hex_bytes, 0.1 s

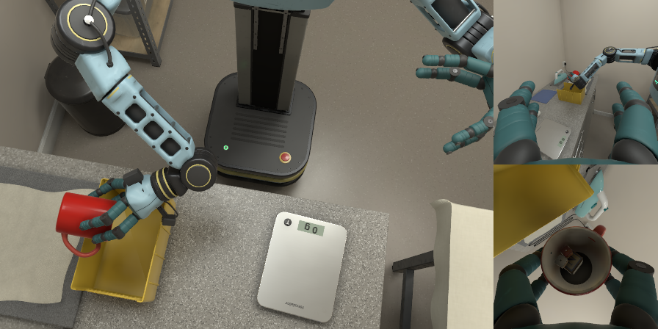R -289 847 164, -90 24 -35, 14 -61 -78, 68, tips 19 -41 131, 19 43 131, -19 41 131, -19 -40 131. L 294 625 294, -98 7 -19, -18 5 98, 112, tips 19 66 131, 19 -66 131, -19 -66 131, -19 66 131. Camera 1057, 0 95 30, 100 0 0

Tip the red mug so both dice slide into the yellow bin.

800800800800800800866800800800800800800800800800800800800800800800800800800000800800800800800800800800800800800800
